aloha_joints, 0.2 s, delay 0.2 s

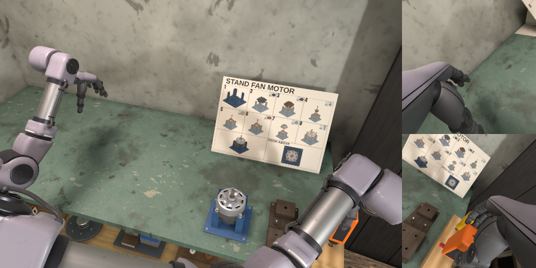R joints 31 57 66 64 -73 -25, 522 -677 214, 0 0 -100, 100 7 0, 55, tips 15 12 124, 24 81 126, 5 81 125, -14 81 122, -35 82 110. L joints 34 -17 99 -17 -96 -3, 597 177 235, 0 0 -100, -100 0 0, 96, tips 15 12 123, 26 -105 124, 5 -106 125, -16 -106 122, -40 -102 103. Torso joints 738. Base. Camera -10 -533 810, 69 32 -64, 44 -90 2
[0.591, -0.293, 1.734, -0.294, -1.672, -0.047, 1.00, 0.015, 0.012, 0.123, 0.026, -0.105, 0.124, 0.005, -0.106, 0.125, -0.016, -0.106, 0.122, -0.040, -0.102, 0.103, 0.544, 0.999, 1.152, 1.116, -1.272, -0.435, 0.57, 0.015, 0.012, 0.124, 0.024, 0.081, 0.126, 0.005, 0.081, 0.125, -0.014, 0.081, 0.122, -0.035, 0.082, 0.110, 0.738, 0.000, 0.000, 0.000]

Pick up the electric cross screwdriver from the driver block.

[0.590, -0.293, 1.735, -0.294, -1.672, -0.047, 1.00, 0.015, 0.012, 0.123, 0.026, -0.105, 0.124, 0.005, -0.106, 0.125, -0.016, -0.106, 0.122, -0.040, -0.102, 0.103, 0.503, 0.963, 1.104, 1.114, -1.193, -0.482, 0.52, 0.015, 0.015, 0.124, 0.024, 0.078, 0.126, 0.005, 0.078, 0.125, -0.014, 0.078, 0.122, -0.035, 0.079, 0.109, 0.738, 0.000, 0.000, 0.000]
